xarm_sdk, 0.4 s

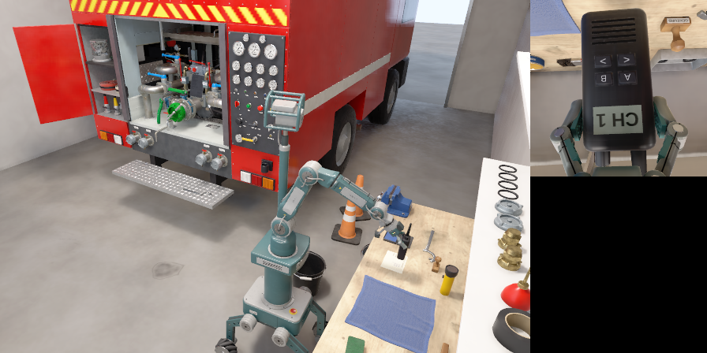R 638 1 1098, 74 0 -67, 0 100 0, 58. Base. Camera 645 -1514 2158, -39 79 -47, 90 45 1
arm.set_servo_cartesian([638.1, 1.1, 1097.9, 179.8, 47.6, 179.8])
arm.set_gripper_position(699)
base.move(0.0, 0.0, 0.0)

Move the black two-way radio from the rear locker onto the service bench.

arm.set_servo_cartesian([717.8, 0.5, 1037.4, 179.1, 50.1, 179.3])
arm.set_gripper_position(579)
base.move(0.1, 0.0, 0.0)
